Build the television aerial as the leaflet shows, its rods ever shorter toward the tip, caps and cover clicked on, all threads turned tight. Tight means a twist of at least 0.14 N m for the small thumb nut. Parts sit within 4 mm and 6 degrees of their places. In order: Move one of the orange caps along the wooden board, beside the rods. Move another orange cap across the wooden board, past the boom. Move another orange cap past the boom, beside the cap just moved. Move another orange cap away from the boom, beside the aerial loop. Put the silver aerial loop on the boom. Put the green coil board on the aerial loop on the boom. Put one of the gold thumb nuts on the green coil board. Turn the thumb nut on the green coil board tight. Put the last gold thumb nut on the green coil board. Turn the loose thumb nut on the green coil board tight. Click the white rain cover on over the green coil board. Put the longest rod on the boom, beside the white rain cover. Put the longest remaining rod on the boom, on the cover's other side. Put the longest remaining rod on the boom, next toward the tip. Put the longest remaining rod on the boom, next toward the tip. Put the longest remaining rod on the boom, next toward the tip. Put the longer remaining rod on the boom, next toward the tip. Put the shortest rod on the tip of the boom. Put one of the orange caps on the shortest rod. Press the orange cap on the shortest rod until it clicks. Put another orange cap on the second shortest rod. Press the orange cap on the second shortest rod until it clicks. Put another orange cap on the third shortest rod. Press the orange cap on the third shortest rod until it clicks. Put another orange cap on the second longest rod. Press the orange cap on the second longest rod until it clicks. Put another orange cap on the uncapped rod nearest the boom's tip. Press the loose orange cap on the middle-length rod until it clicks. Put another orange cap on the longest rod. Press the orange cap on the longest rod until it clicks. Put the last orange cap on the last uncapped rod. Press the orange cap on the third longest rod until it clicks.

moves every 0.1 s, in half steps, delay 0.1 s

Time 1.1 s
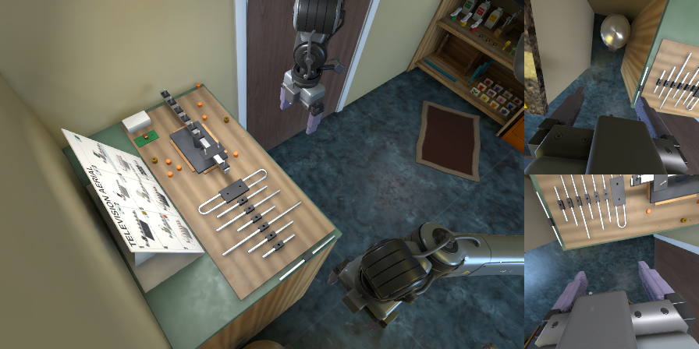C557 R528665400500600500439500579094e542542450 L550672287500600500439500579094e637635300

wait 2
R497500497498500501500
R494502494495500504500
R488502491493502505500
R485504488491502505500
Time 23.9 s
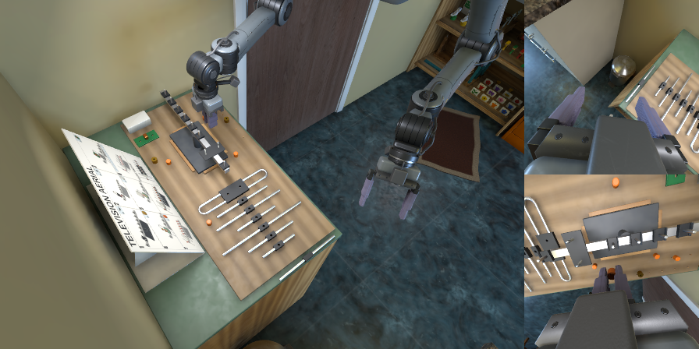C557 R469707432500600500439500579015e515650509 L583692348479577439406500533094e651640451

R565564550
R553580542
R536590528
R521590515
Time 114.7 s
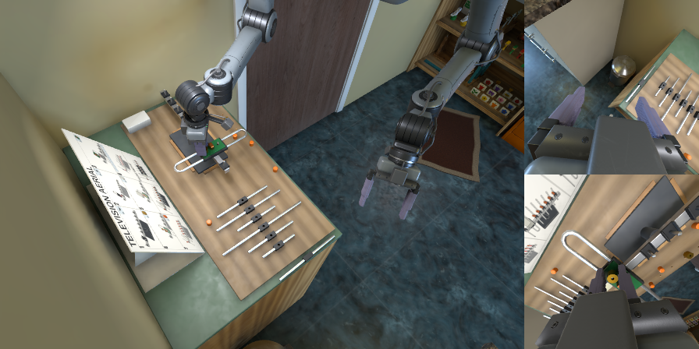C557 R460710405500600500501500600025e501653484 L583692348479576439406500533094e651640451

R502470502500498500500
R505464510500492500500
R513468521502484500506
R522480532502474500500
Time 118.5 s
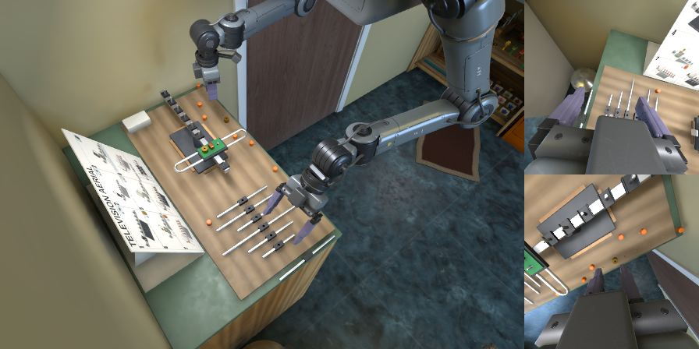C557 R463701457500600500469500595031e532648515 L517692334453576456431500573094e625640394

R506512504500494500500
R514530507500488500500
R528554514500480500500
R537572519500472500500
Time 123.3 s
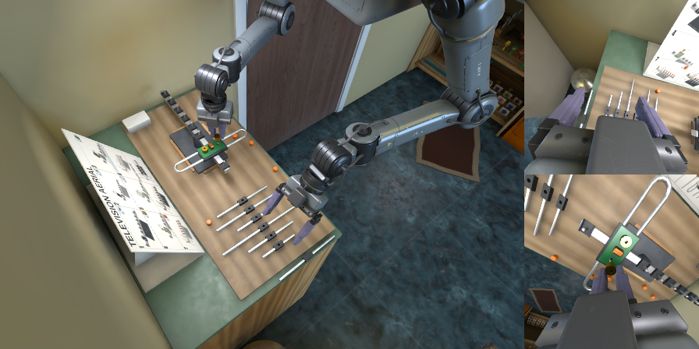C557 R472705415500600501401500513018e514653495 L517692334453576456431500573094e625640394

hold
R500508500
R498514501
R498516501
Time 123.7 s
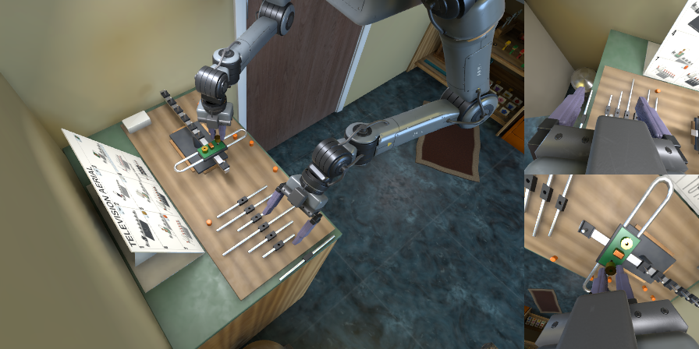C557 R471706415500600500401500513018e514653495 L517692334453576456431500573094e625640394

R500514500
R500508500
hold
hold
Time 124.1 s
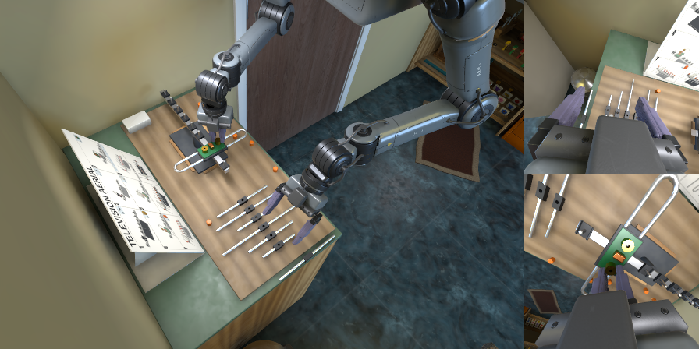C557 R471708415500600500401500513018e514653495 L517692334453576456431500573094e625640394

R500504500
R500506500500506500500
R504504500500542500500
R506502498500582500500
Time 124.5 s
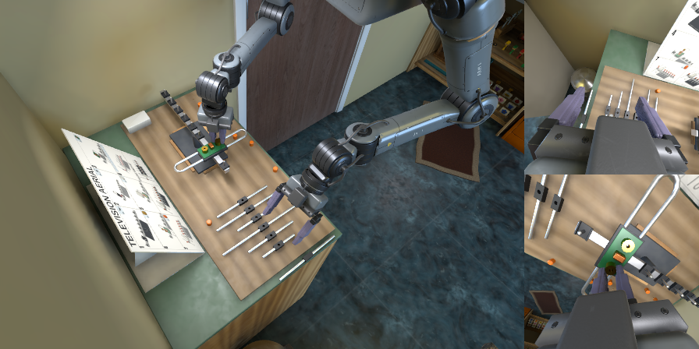C557 R472709415500600500404500527018e514653495 L517692334453576456431500573094e625640394

R507502497500600500500
R507502495500602500500
R506502493500602500500
R503502492500602500500
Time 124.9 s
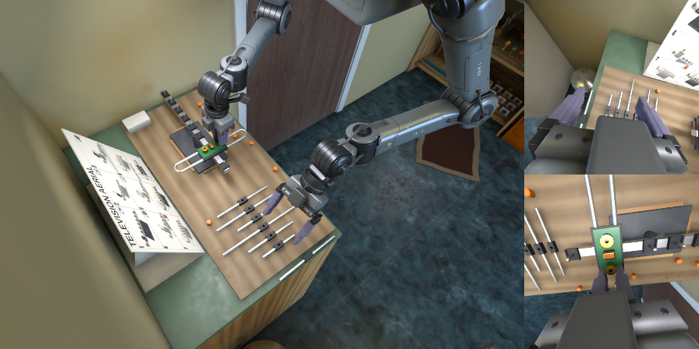C557 R473709414500600500449500586018e511653495 L517692334453576456431500573094e625640394

R501502493500604500500
R500502491500596500500
R500500496500558500500
R499500498500520500500
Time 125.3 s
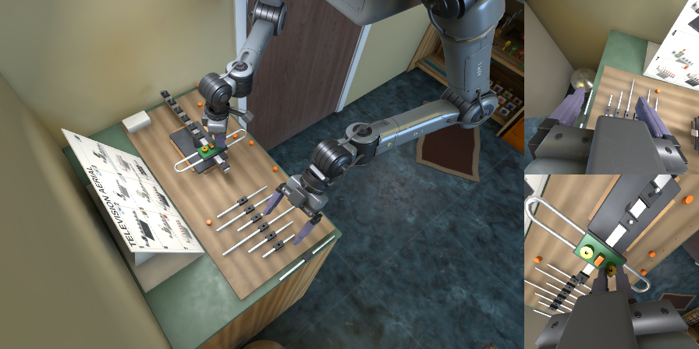C557 R474709413500600500511500599018e508653493 L517692334453576456431500573094e625640394

hold
hold
R500502500500500500510
R500502500500500500507
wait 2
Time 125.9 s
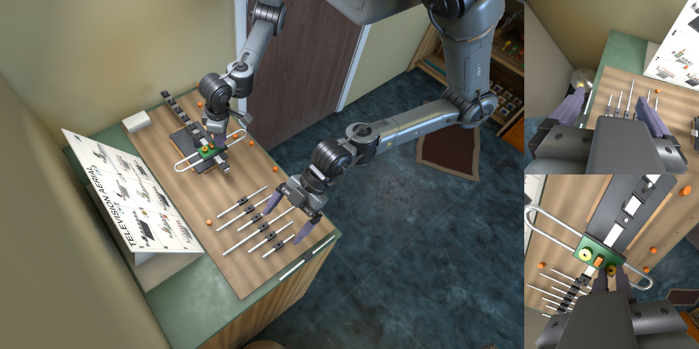C557 R474709412500600500513500599018e508653493 L517692334453576456431500573094e625640394

hold
R500500500
R500498500500492500500
R500500504500456500500
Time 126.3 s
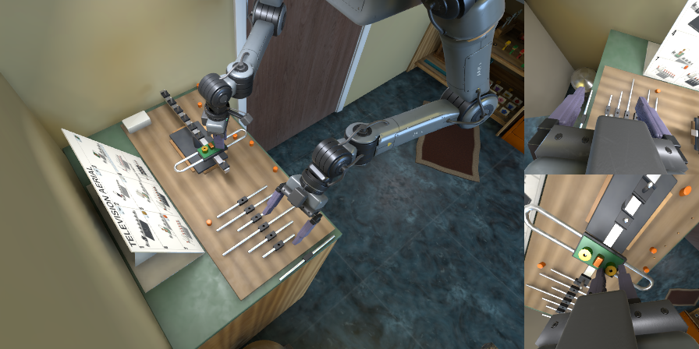C557 R474709412500600500511500599025e509653493 L517692334453576456431500573094e625640394

R499500507500418500500
R498500510498400501500
R495500509498398501500
R494500507500398500500
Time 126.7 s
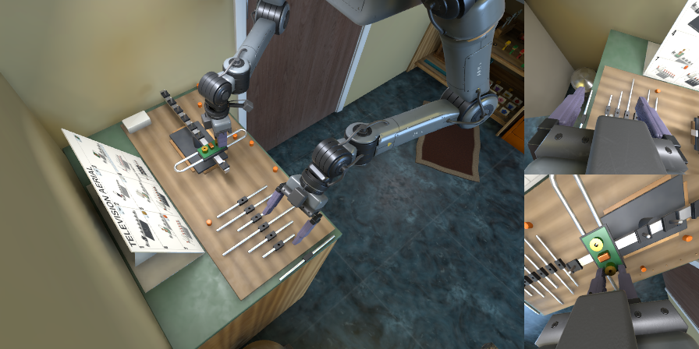C557 R473709414500600500444500583025e512653496 L517692335453577456431500573094e625640394

R493500505500398500500
R493500503500398500500
R494500502500406500475
R496500502500442500500
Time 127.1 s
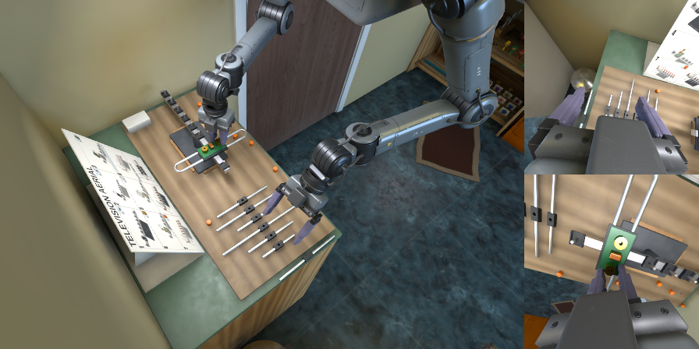C557 R472709415500600500402500522025e514653495 L517692334453576456431500573094e625640394

R498500501500480500500
hold
hold
hold
R500500500500508500500
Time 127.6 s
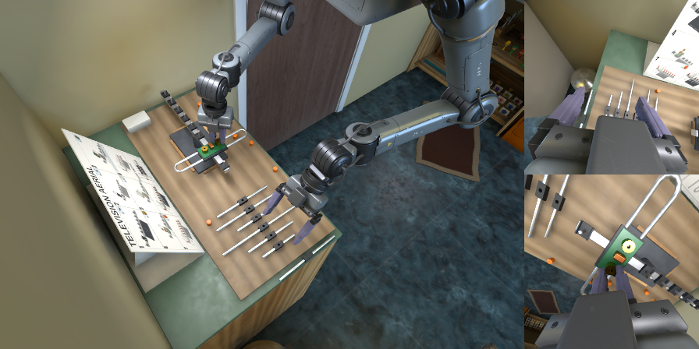C557 R472709415500600500401500513018e514653495 L517692334453576456431500573094e625640394

R502500499500544500500
R506500498500582500500
R507500495500600500500
R506500493500602500500
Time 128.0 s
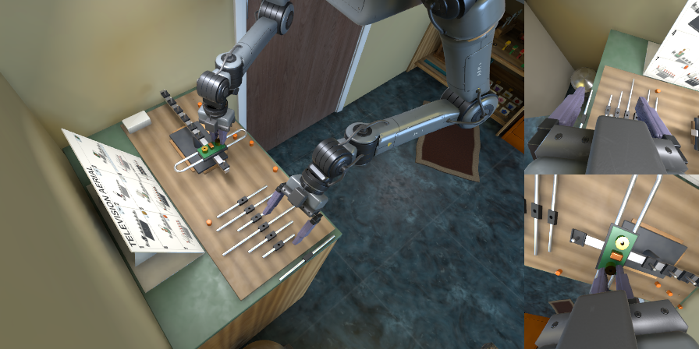C557 R472709415500600500415500553018e513653496 L517692334453577456431500573094e625640394

R504500494500602500500
R503500492500602500500
R500500491500602500500
R499500492500594500510
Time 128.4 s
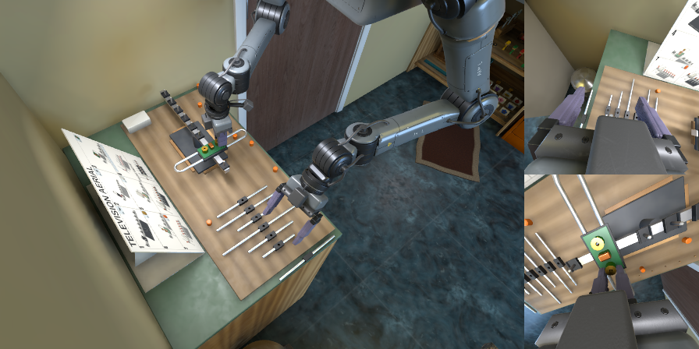C557 R474709413500600500477500597018e510653494 L517692334453576456431500573094e625640394

R498500496500558500507
R499500498500520500500
hold
hold
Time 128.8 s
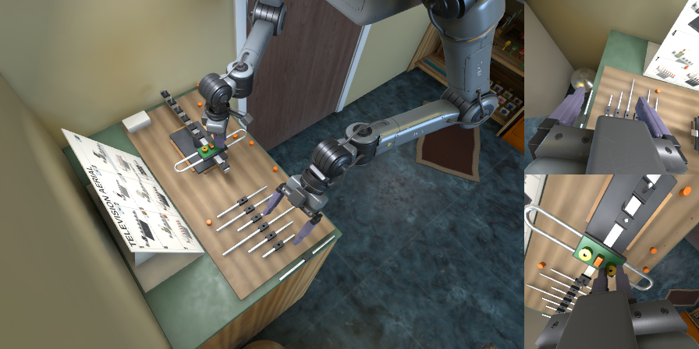C557 R474709412500600500514500599023e508653493 L517692334453576456431500573094e625640394

R500500500
R500500500500492500500
R500500504500456500500
R499500507500418500500
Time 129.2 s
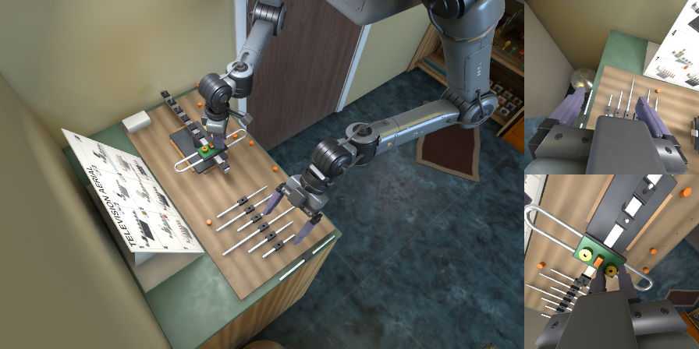C557 R473709413500600500507500600025e509653494 L517692334453576456431500573094e625640394

R500500509500400500500
R497500508500396500500
R494500507500398500500
R494500507500398500500
